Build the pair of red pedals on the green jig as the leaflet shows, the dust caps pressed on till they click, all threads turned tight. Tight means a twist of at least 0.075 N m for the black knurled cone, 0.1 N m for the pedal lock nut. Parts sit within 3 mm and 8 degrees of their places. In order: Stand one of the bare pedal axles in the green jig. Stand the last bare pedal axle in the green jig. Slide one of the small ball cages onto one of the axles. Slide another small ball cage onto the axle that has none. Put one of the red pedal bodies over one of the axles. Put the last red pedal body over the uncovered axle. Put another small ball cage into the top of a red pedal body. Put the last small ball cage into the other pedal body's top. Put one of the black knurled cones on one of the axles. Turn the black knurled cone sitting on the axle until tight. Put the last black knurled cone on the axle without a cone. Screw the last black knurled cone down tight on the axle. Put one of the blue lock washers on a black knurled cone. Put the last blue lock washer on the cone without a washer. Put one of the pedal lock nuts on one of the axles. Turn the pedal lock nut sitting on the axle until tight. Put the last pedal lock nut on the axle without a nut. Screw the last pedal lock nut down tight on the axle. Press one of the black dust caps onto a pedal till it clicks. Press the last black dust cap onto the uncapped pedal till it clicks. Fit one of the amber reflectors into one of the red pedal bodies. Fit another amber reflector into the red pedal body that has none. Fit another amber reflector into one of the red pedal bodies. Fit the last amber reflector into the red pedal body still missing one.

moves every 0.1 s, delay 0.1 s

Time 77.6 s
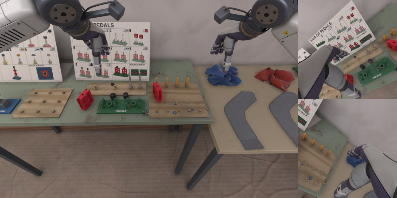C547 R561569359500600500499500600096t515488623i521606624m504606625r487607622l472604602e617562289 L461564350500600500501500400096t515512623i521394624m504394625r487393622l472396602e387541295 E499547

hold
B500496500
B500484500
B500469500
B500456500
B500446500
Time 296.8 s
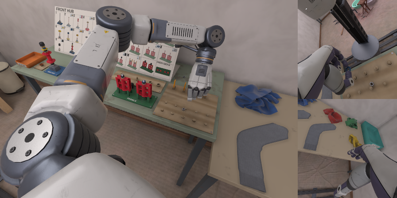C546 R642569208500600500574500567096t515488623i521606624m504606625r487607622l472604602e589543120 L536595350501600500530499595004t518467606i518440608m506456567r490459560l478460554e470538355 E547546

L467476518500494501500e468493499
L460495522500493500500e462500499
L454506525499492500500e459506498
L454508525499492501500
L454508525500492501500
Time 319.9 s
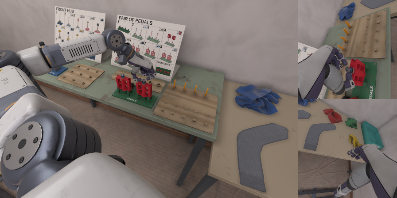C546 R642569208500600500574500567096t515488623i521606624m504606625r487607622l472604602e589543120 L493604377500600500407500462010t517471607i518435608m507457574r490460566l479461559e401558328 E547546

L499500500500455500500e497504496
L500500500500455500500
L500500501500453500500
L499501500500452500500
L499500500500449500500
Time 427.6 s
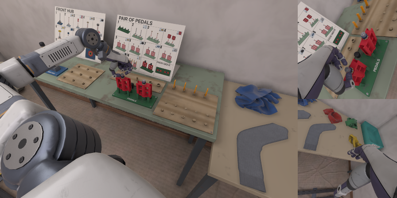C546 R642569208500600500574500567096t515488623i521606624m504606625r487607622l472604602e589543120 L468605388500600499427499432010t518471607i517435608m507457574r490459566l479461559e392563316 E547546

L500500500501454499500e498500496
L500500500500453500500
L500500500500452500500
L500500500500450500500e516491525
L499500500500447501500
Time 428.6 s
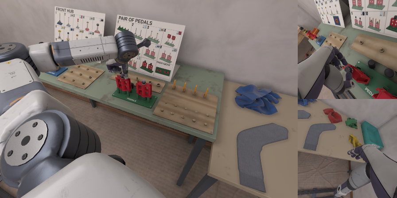C546 R642570208500600500574500567096t515488623i521606624m504606625r487607622l472604602e589543119 L467605387501600500565500424010t518471607i517435608m507457574r490459566l479461559e407554334 E547546

Lt500498500i500502500
Lt500495500i501505500
hold
Li501505500
Li500505500
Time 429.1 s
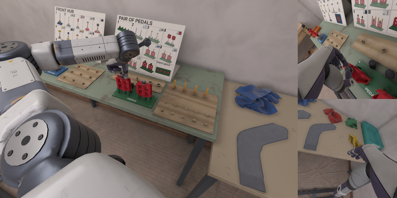C546 R642570208500600500574500567096t515488623i521606624m504606625r487607622l472604602e589543119 L467605387500600500565500424004t518467607i518440608m507457574r490459566l479461559e407554335 E547546

Lt500499500i500505500
Lt501495496i501507496r500500499
L500500500t502482488i504517487m500500497r500500497l500499498
Lt504472479i506525478l501500497
L500500500500503500500t504471478i507526477m500500497r500500497l501500497
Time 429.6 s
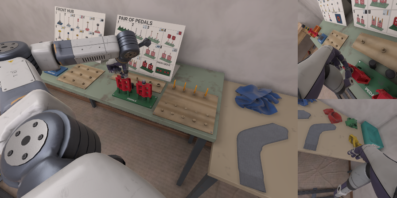C546 R642569208500600500574500567096t515488623i521606624m504606625r487607622l472604602e589543119 L467605387500600500565499424002t518466606i519443608m507457572r490459564l479461558e407554335 E547546

L500500500500507500500t504469477i507528476m500500497r500500497l501499497
L500501500501509500500t504469476i507529475m500500497l500500497
L500501500501509500500t504470476m500500497r500500497l500500498
L500501500500509500500i508530474m500500497r500500497l500500498
L500501501500509500500
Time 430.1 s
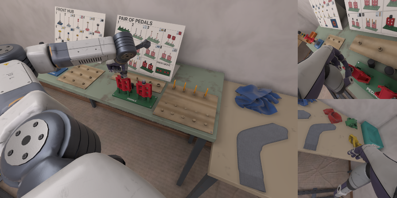C546 R642569208500600500574500567096t515488623i521606624m504606625r487607622l472604602e589543120 L467605387500600500553500415000t519464606i518441609m507457567r490460560l479461554e404555332 E547546

L500501501500509500500i508530473m500500497r500499497l500499498
L500501500500509500500
L500501500500510500500e494508492
L500501501500510500500m500499498r499499499l500499499
L500501501500509500500
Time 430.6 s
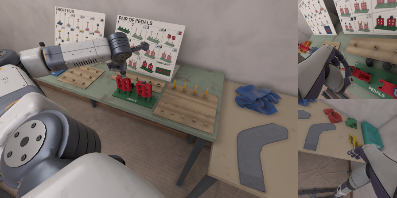C546 R642569208500600500574500567096t515488623i521606624m504606625r487607622l472604602e589543120 L467605388500600500537500407001t519464606i518441609m507456564r490458557l479459551e401558329 E547546

L500501501500509500500
L500501500500510500500r500499499l500499499
L500501500500510500500
L500501501500509500500
L500501501500509500500
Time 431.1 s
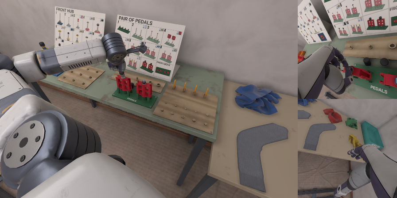C546 R642569208500600500574500567096t515488623i521606624m504606625r487607622l472604602e589543120 L467605388500600500523500403001t519464606i518441609m507456563r490457556l478458550e398559325 E547546

L500501501500510500500
L500501501500510499500
L500501500500507499500
L500501500500503500500t502472477i508530472m500499500
hold
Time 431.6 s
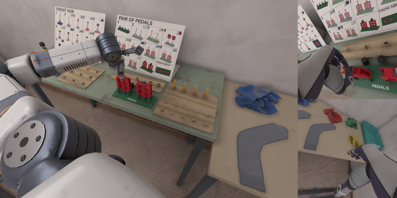C546 R642569208500600500574500567096t515488623i521606624m504606625r487607622l472604602e589543120 L467605388500600500510500401001t519464606i518441609m507455563r490457556l478458550e396560322 E547546

hold
L500501501500504500500
L500501501500507500500
L500501501500506500500
hold
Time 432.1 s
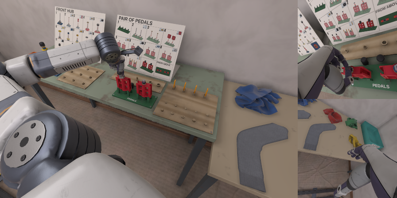C546 R642569208500600500574500567096t515488623i521606624m504606625r487607622l472604602e589543120 L467605388500600500503500400001t519464606i518441609m507455563r490457556l478458550e396561321 E547546

hold
Lt501477484i506525480
Lt500491496i502510495
Lt500501500i500499500
Lt500503500i500497500
Lt500505500i499494500
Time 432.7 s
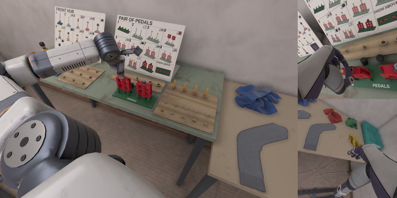C546 R642569208500600500574500567096t515488623i521606624m504606625r487607622l472604602e589543120 L467605388500600500503500400004t519466606i518439609m507455563r490457556l478458550e396561321 E547546

L500501500t499508500i499493499m500501505r500500503l500502504
Lt499506500i500496499m500502507r500501504l500501503
Lt499502500m500502507r500502507l501502506
Lm500500506r500501504l500501502
Lt499499500i500501500m500500504r500499504l501502503
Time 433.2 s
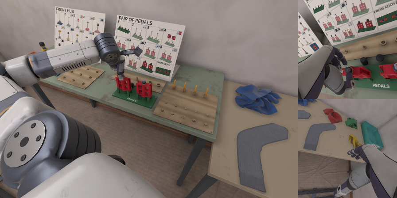C546 R642569208500600500574500567096t515488623i521606624m504606625r487607622l472604602e589543120 L467605388500600500503500400011t518472607i518434608m507457571r490459562l478460556e396561321 E547546

Lm500500503r500500502l501501503
Lr500500502
hold
L500500500500498500500r500501501l500500501
L500500500500485500500r500501501
